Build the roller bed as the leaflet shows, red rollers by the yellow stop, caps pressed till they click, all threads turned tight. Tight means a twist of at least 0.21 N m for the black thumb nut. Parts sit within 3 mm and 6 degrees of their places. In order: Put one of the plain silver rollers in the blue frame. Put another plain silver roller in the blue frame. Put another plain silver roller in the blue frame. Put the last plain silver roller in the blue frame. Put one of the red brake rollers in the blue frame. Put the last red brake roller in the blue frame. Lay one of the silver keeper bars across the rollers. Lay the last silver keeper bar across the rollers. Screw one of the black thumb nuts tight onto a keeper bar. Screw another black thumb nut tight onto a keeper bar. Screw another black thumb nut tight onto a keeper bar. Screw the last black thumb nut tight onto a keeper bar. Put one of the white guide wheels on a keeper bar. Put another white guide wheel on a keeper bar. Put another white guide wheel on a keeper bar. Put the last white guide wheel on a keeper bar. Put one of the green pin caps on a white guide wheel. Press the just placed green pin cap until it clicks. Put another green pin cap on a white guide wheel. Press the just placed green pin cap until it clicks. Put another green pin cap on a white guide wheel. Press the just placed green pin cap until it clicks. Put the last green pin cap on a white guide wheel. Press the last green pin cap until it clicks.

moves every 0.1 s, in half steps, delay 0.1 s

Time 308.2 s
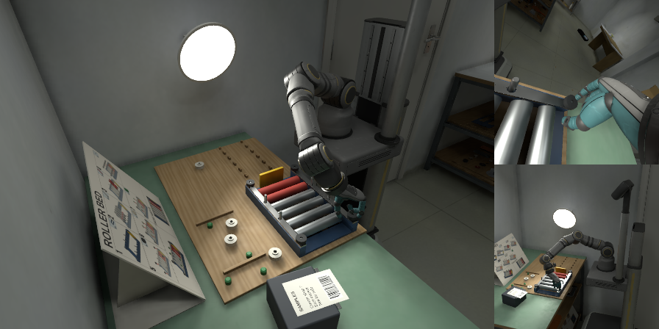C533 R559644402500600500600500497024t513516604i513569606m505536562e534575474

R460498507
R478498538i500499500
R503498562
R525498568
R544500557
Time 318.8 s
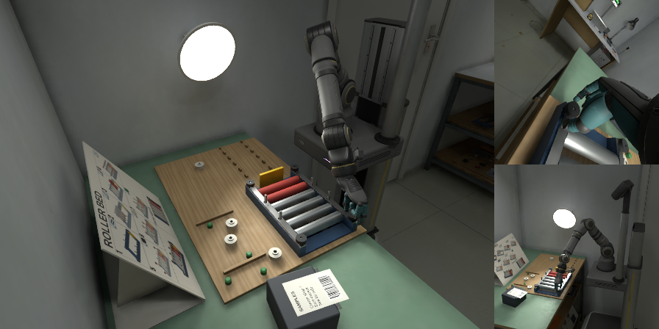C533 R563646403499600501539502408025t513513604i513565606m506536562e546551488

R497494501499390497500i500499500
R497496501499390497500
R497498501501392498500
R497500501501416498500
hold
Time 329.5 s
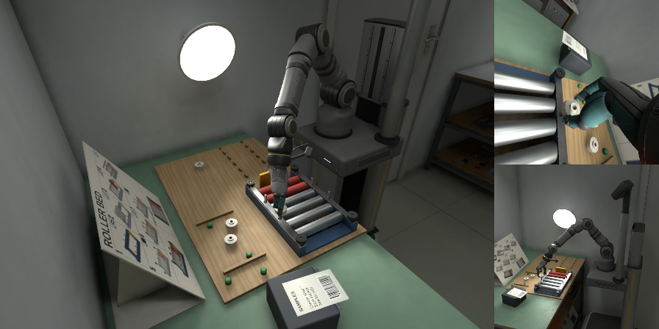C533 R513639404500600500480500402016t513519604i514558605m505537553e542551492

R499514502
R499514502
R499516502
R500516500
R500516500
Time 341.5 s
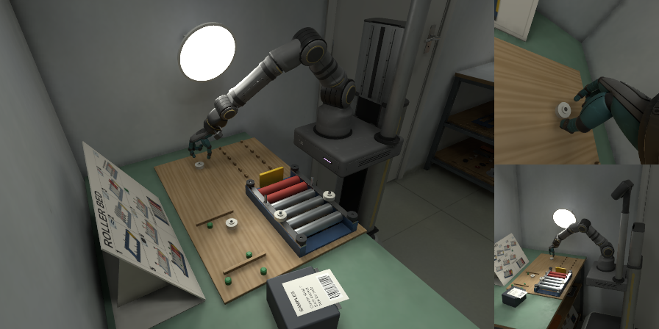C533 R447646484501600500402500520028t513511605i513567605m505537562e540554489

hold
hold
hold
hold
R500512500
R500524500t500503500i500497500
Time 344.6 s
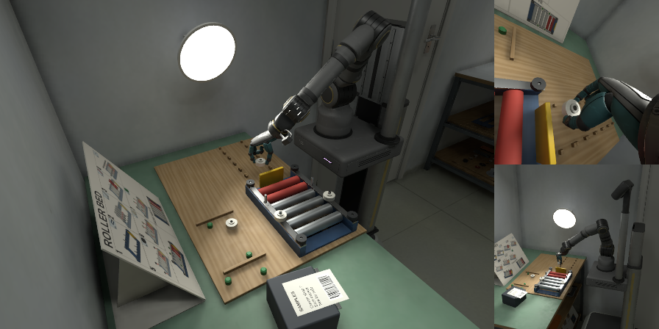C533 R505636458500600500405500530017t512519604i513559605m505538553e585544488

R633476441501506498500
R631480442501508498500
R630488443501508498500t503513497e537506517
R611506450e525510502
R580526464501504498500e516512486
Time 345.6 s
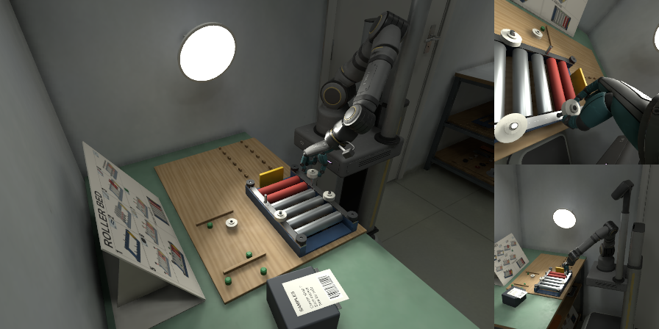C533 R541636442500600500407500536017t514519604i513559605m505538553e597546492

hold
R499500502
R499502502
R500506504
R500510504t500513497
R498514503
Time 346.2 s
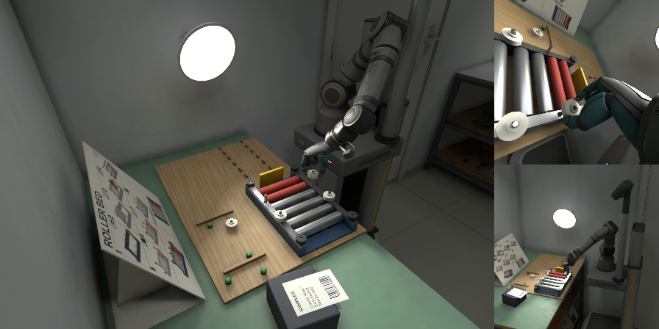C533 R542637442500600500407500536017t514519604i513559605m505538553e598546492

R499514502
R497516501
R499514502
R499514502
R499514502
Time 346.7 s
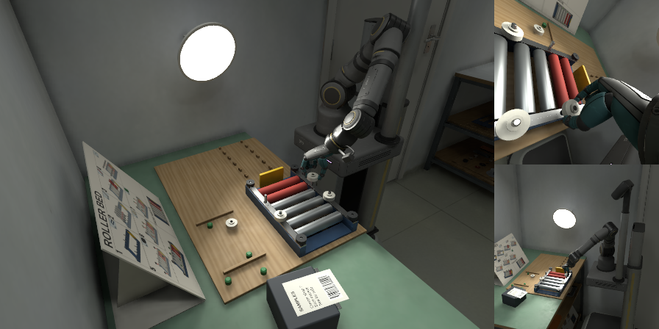C533 R542640442500600500407500536017t512519604i513559605m505538553e598547490

R497516501
R497516501e497504491
R497516501e494504491
R497514501
R499514502t503513498
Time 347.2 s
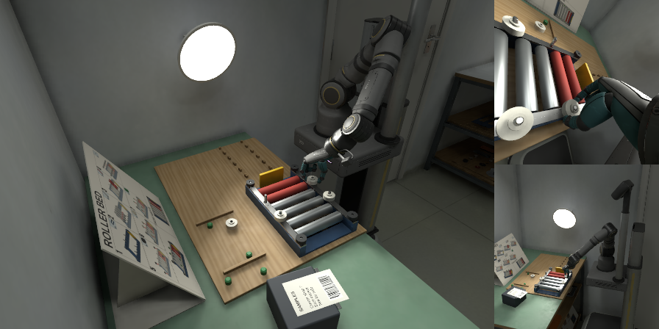C533 R542643442500600500407500536017t512519604i513559605m505538553e599548488

R499512502
hold
hold
R497500501
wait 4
R499500502
Rt501509498i501492498
R499500502500502500500t500502500i500498500
Rt500499500i500501500
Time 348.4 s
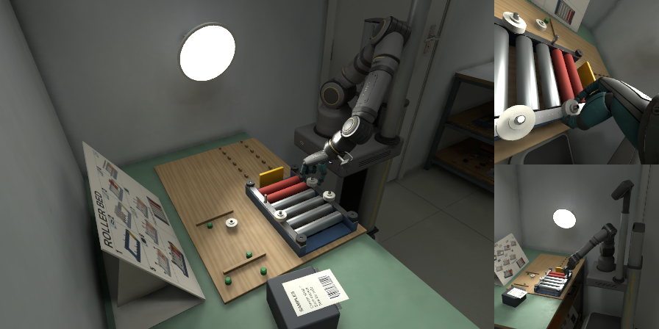C533 R542645442500600500407500536017t513519605i513559605m505538553e598549488

Rt500498500i500501500
R497494501t500498500i500502500
R494472498t500498500i500502500
R482452491500498500500t500497500i500503500
R453444477500492500500t500495500i500504500m500499504
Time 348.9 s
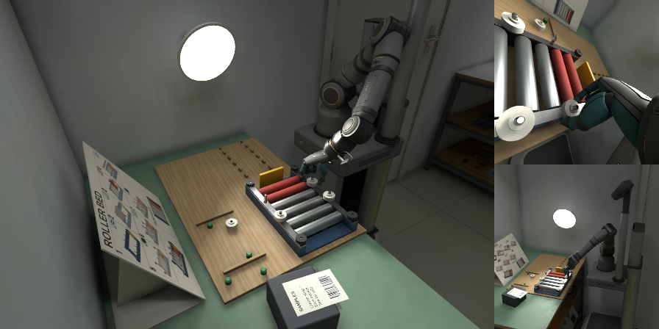C533 R542644442500600500407500537021t513516605i513562605m505538553e598549488

R421452461500488500500t500496500i500504500m500500505
R394466446500486500500m500500505
R381480437499484502500m500500505
R376488434499482502500m500499504
R373492435499482502500m500499503
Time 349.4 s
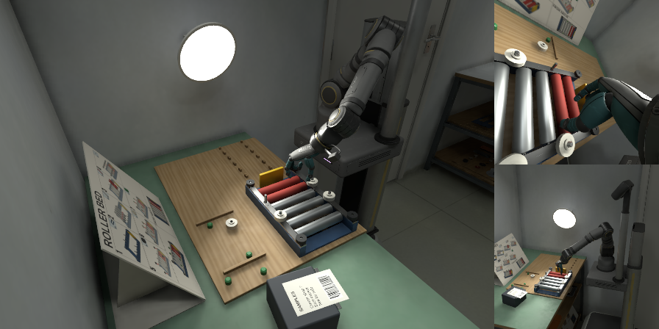C533 R528635434500600500405500531028t513511605i513566605m505537559e592548484

R373494435497482501500
R373494435497482501500m500500501
R373494435497482501500
R373496435500482500500
R373504435500480500500
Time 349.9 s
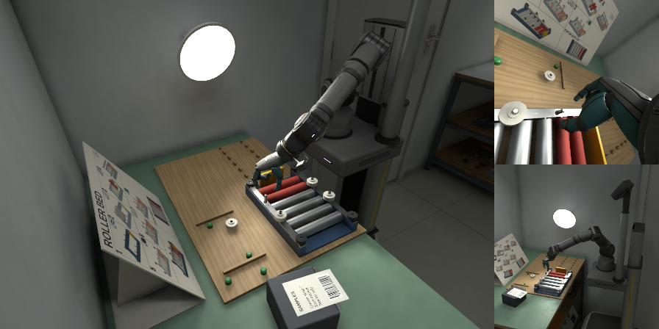C533 R503634421500600500402500519028t513511605i513567605m505536562e578556471

R383522438497480501500
R402552449497482501500
R427576462497484501500
R458582477497488501500
R479570489
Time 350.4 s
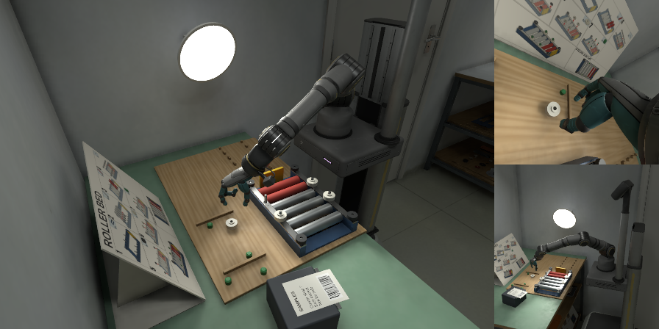C533 R481640409500600501400500507028t513511605i513567605m505536562e561569463

R492544497
hold
hold
hold
hold
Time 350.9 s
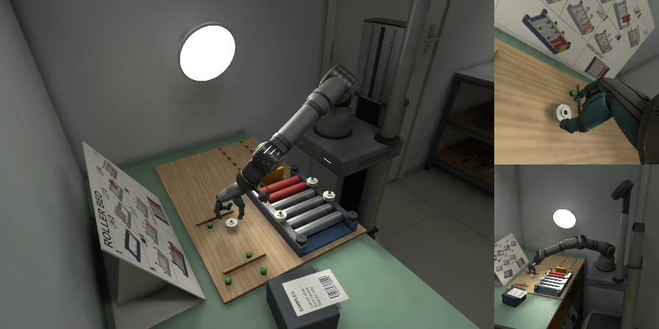C533 R479649408500600500400500504028t513511605i513567605m505536562e558574461

R502512501500498500500
R503524499t500503500i500498500
R504534500t500505500i500495500
R503536499
R502526501t499505500i499496500
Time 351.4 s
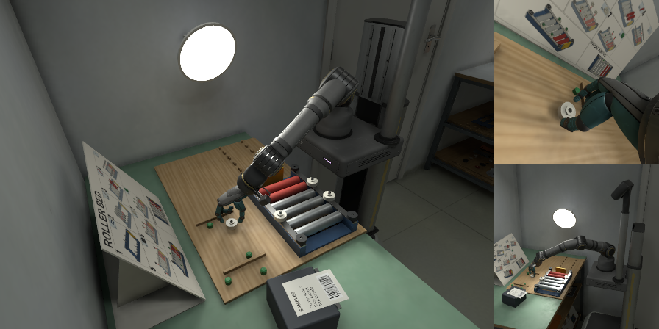C533 R479652408500600500400500503025t513513605i513565605m505536562e558576461

Rt499505500i499496500
Rt500505500i500496500
R499500502t500505500i500495500
Rt500503499i500497499
Rt500508498i501492498m500500498
R501488503t501513497i502487497m500500497
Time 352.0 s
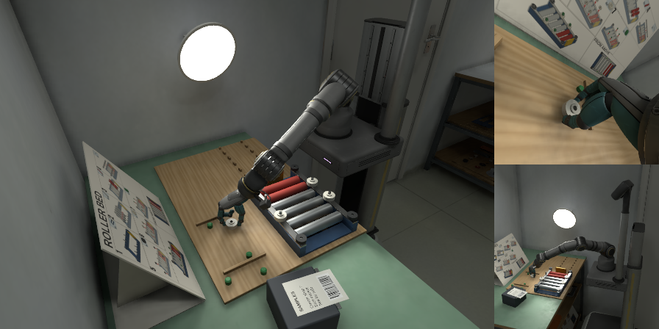C533 R479655408500600500400500503017t513519605i512560605m505536562e558577460

R506468506t501514497
R524446515i502487497m500500497
R548432529t501514497m500500497
R573424542
R586420551m500500497
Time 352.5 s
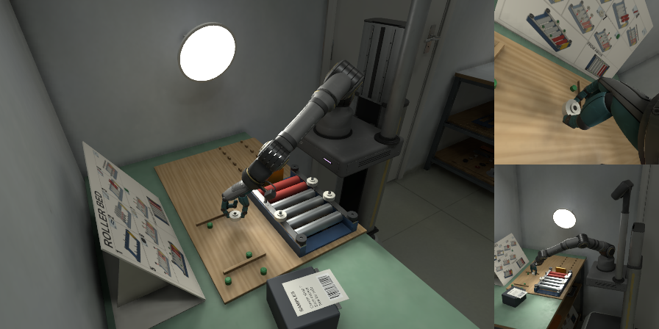C533 R484647410499600500400499503015t512520605i513559605m505537557e561571462

R594424554
R593430555
R581456548t502514497m500500498
R558492535
R534516522
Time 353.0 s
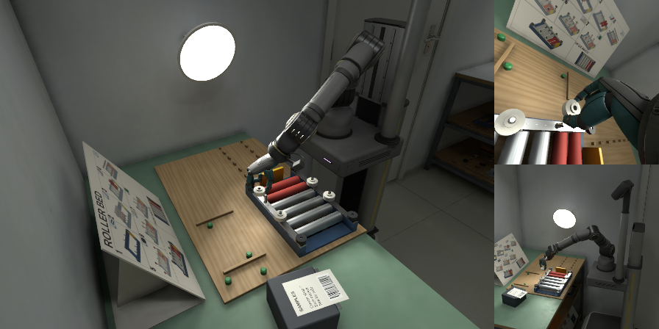C533 R501634420499600499400499502015t512520605i513559605m505537554e576555473

Rm500501499
R504510505
R499502502501500498500
hold
hold
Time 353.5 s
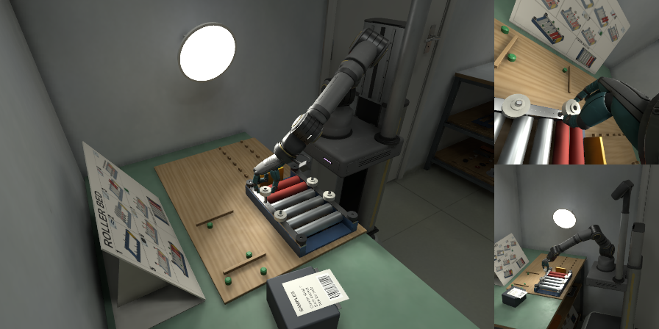C533 R504637421500600500400500503016t513520605i513559605m505537553e579554474

R499500502
hold
R499504502
R499508502
R499512502
R499514502
R499514502
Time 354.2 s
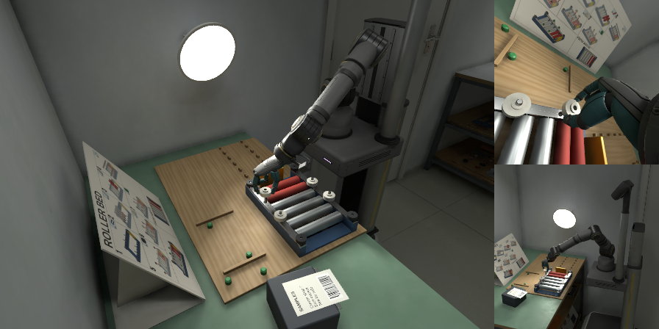C533 R504638421500600500400500503016t513520605i513559605m505538553e579554474

R499514502
R499514502
R499516502t503514497
R499516502
R499516502
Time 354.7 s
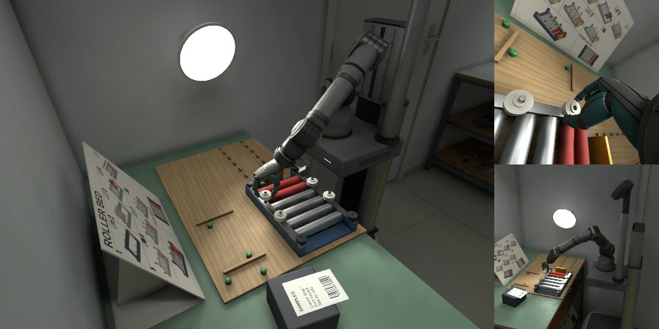C533 R504641421500600500400500503016t513520605i513559605m505538553e579555472

R499514502
R497514501
R497514501
R497512501
R499508502
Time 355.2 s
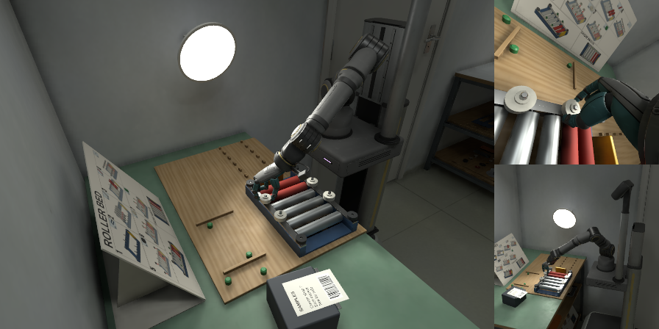C533 R504644422500600500400500503016t514520605i513559605m505538553e578557471

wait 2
Rt501511497i501489497
Rt500504499i500496499
Rt500499500i500501500
R497498501t500499500i500501500
R497478501t500498500i500502500
R494456498t500498500i500502500
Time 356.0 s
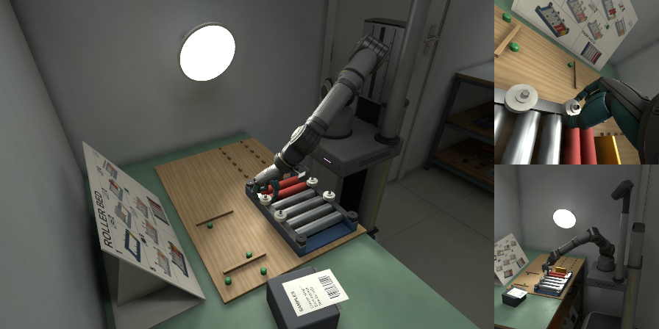C533 R504645422500600500400500503018t514518605i513560605m505538553e578557471

R480440494500498500500t500494500i500505500m500500501
R463442491500496500500t500495500i500503500m500499505
R443462482500494500500t499497500m500499506
R427486477500490500500t499505500i500497500m500499508
R413512472500490500500t499507500i500496500
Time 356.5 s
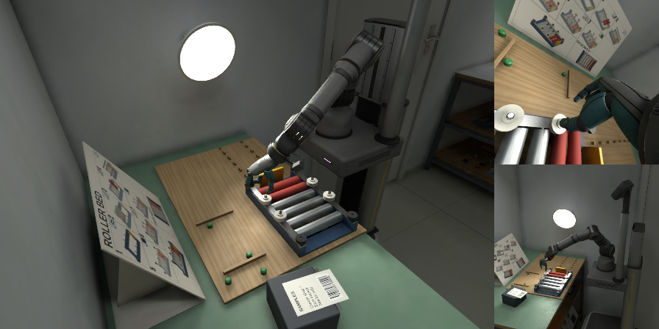C533 R499636419500600500400500500025t513513605i513564605m505536558e575554473

R404526469498488499500i500496500
R395536468497488501500t500504500i500496500
R388540463497486501500t500504499i500497500
R384544463499486502500t500501500i500499500
R385548464499486502500t500503499i500498499
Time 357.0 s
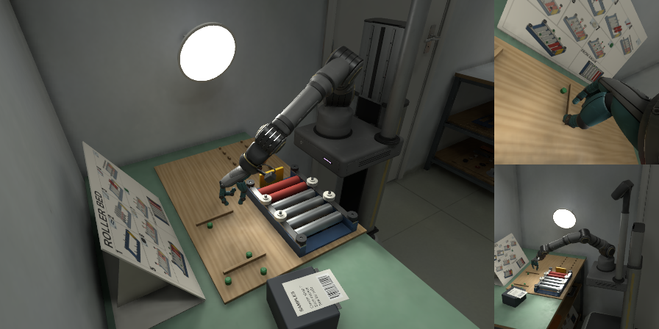C533 R479641413500600500400500492014t513521604i513559605m505536562e561563467

R405548470497488501500t501507499i501493499m500500498
R430544479t500499500i499500500m500501500
R460530488497494501500
Ri499503501
hold
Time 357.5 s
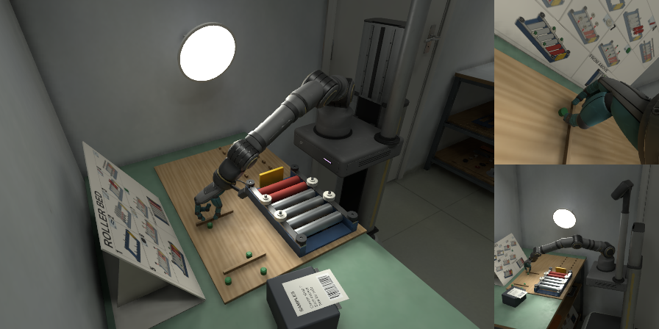C533 R464649408500600500401500486012t513523604i513557605m505537562e545579465

hold
hold
R500512500
R502524501
R502534501
R501532503t500503500i500496500
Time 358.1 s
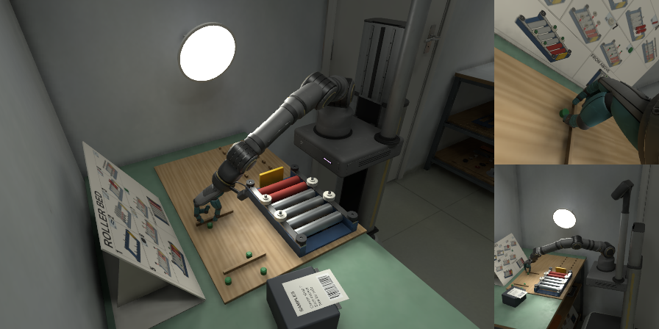C533 R463651407500600500401500485014t513521604i513558606m505537562e544580465

R501522503t500505500i500494500
Rt500505500i500494500
Rt500504500i501494500
Rt500504500i501494500
Rt500504500i501493499
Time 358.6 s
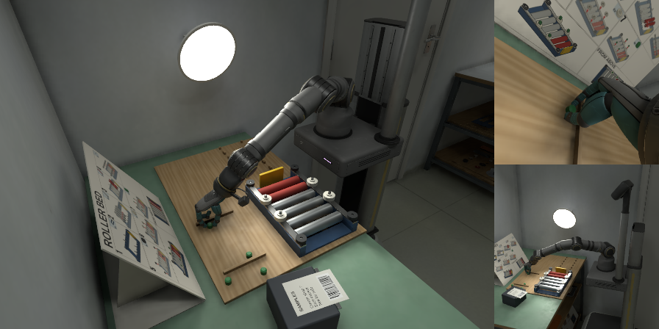C533 R463656408500600500401500485007t513525604i513553606m505537562e544582464

Rt500503499i501494498
Rt501508497i502490496m500500498
Rt501513495i502486494m500500497
R502486501t502514495i502487495
R505464503m500500497
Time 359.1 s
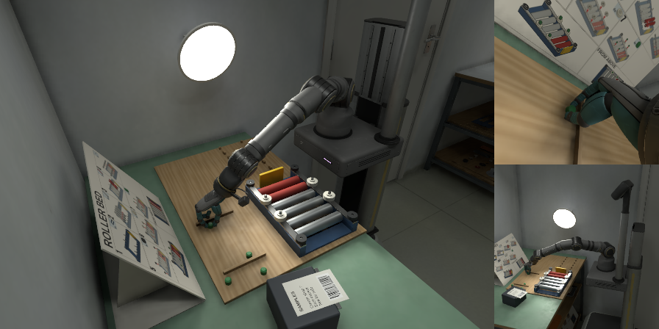C533 R464656408500600500401500485005t513526604i514549605m506537561e544582464

R527442506500502500500
R559432512500504500500m500500497
R595436519500506500500
R620446525501508498500
R632458528501508498500t501513496m500500498
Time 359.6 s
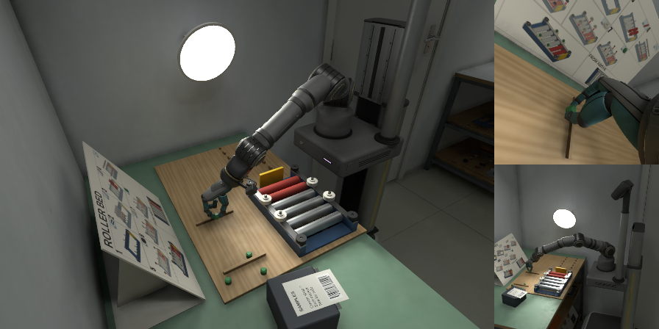C533 R471646409499600499401499487004t513526604i514549605m506537557e551572465

R638464530501508498500
R641466529501508498500
R641466529501508498500m500500498
R642466527501508498500e601452546
R639466528503508499500
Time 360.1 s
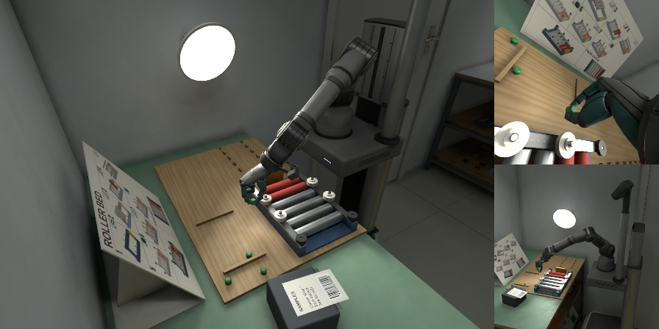C533 R498638414500600499400500492004t513526604i514549605m506537555e572557470

R639466528503508499500
R639466528503508499500
R641466529500508500500
R642468527500508500500
R636480529500508500500
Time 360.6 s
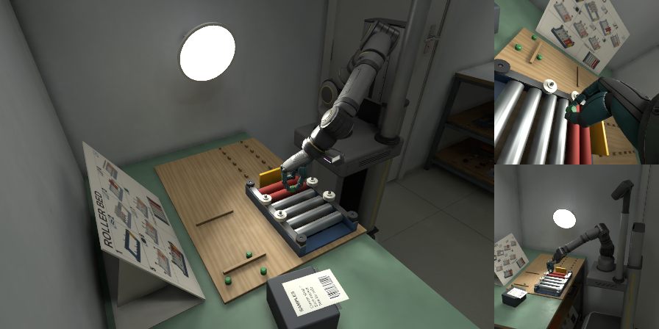C533 R526632419500600499400500497004t513526604i514549605m506537553e589549482

R629504526503508499500
R603530521503508499500
R567548515
R533548507501504498500
R509532504
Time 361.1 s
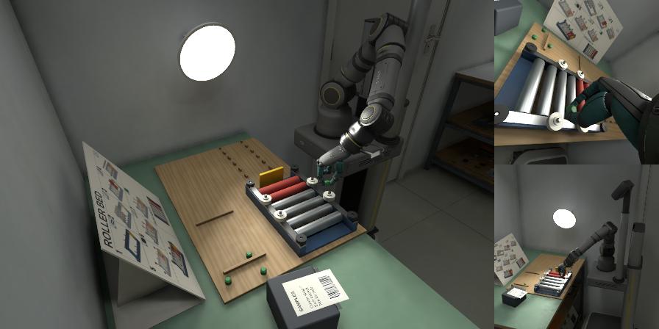C533 R548632423500600500400500501004t513526604i514549605m506537553e598547490

R502516501t502514496i502488496
hold
hold
hold
hold
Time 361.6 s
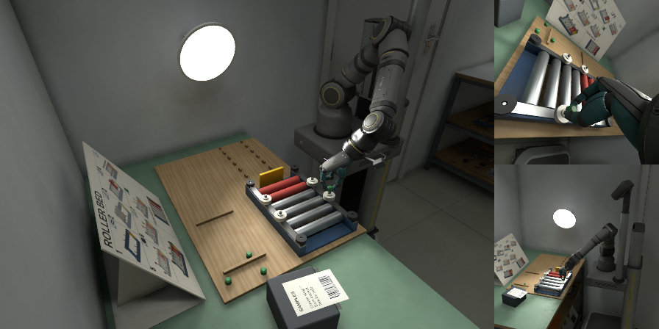C533 R551638424500600500400500503004t513527604i514550606m506537553e599549488

R498502503
R500504504
R500508504
R499512502
R499514502
R497512501
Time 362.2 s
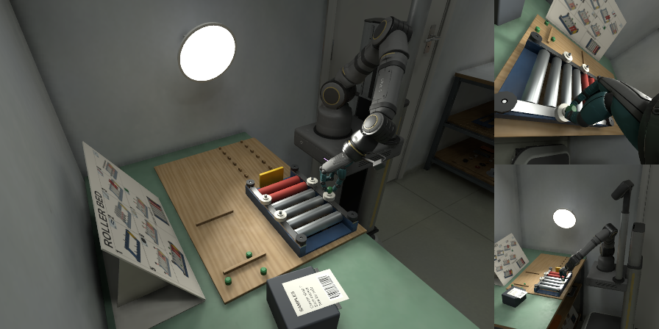C533 R551639424500600500400500503004t513527604i514550606m506537553e599549488

R497508501
hold
hold
Rt502510497i501490496
Rt500503499i500497499
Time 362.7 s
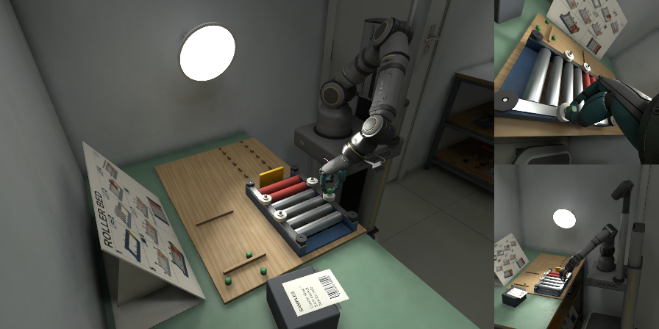C533 R551640424500600500400500503004t513527604i514550606m506537553e600550487

Rt500499500i500501500
R499498502t500499500i500501500
R499486502t500498500i500502500
R499472502t500498500i500502500
R506466502t500496500i500504500
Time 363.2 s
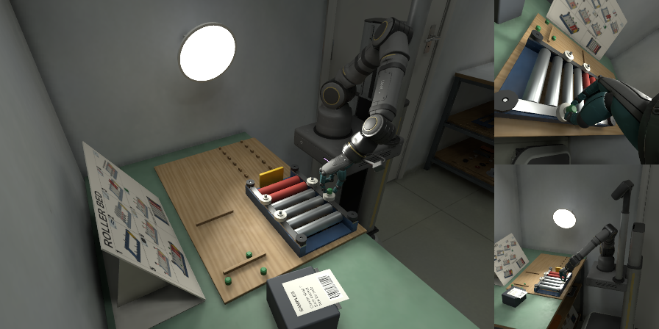C533 R551639424500600500400500503008t513525604i513552606m506537553e600549488

R515470503t500497500i500504500m500500502
R524484504t500499500m500500505e496490514
R524496504m500499506e495494508
R519502503i499501500m500499506e495496504
Ri499500500
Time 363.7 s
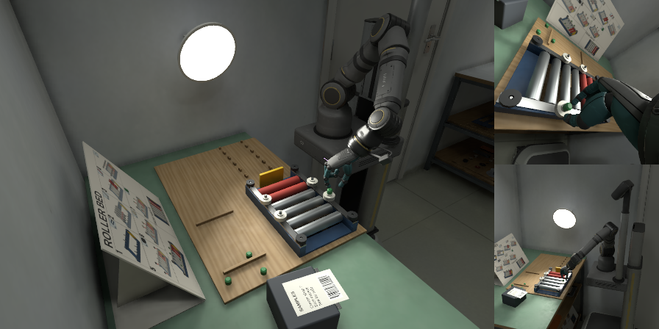C533 R555635424500600500400500503012t513522604i513557606m506537559e599547491

hold
Rm500500502
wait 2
R497500501
R497502501
R497506501
R496510502
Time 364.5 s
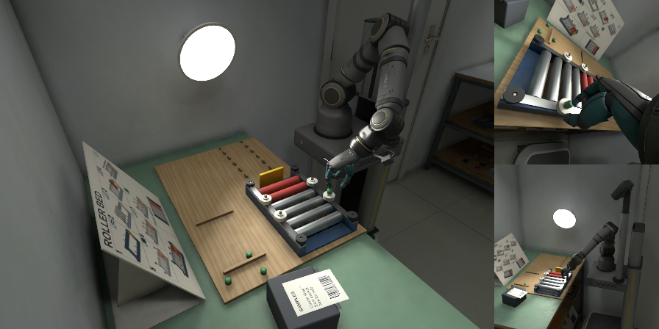C533 R556636424500600500400500503012t513522604i513557606m506536562e598547491

R496510502
R498510503
hold
R499510502
R499510502i500501500
